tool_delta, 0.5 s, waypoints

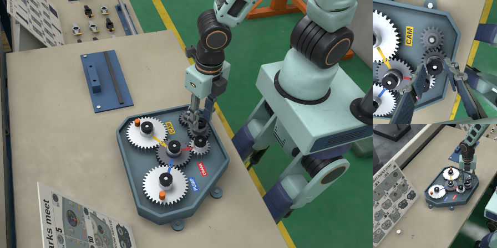R 90 727 653, 0 100 0, 71 -1 70, 40. Base. Camera 828, 5 75 65, 100 -7 0

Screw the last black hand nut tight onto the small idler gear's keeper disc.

R500500500500500500479
